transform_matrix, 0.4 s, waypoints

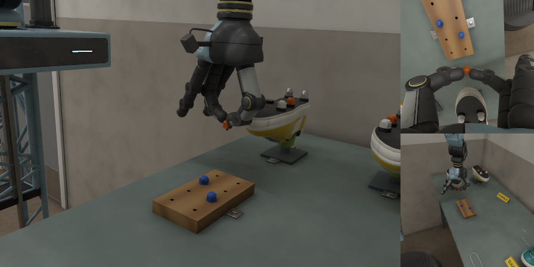R 536 177 924, 1 0 -100, -93 38 -1, 7, tips 0 -18 158, 30 107 171, 0 13 160, -30 101 173. Camera 819 -349 1083, -52 80 -30, 83 55 6
matrix: -0.378 -0.926 0.008 0.536 -0.926 0.378 0.001 0.177 -0.004 -0.007 -1.000 0.924; gripper: 0.007; thumb: 0.000 -0.018 0.158; index: 0.030 0.107 0.171; middle: 0.000 0.013 0.160; ring: -0.030 0.101 0.173

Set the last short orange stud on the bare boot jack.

matrix: -0.917 -0.400 0.005 0.540 -0.400 0.917 0.004 0.228 -0.006 0.002 -1.000 0.969; gripper: 0.000; thumb: 0.000 -0.015 0.157; index: 0.030 0.111 0.168; middle: 0.000 0.008 0.158
